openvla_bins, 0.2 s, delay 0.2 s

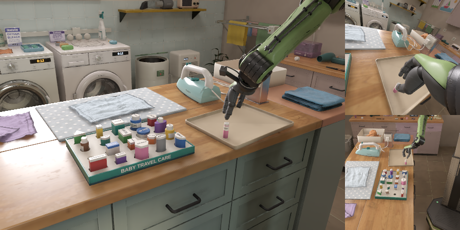R 181 -7 980, -24 86 44, 17 -41 90, 23, tips 15 28 125, 24 66 126, 6 66 125, -10 40 66. Base. Camera 467, 2 -92 -39

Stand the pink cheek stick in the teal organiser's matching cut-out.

130 137 132 126 130 127 61 128 128 128 128 128 128 128 128 128 128 128 128 128 128 128
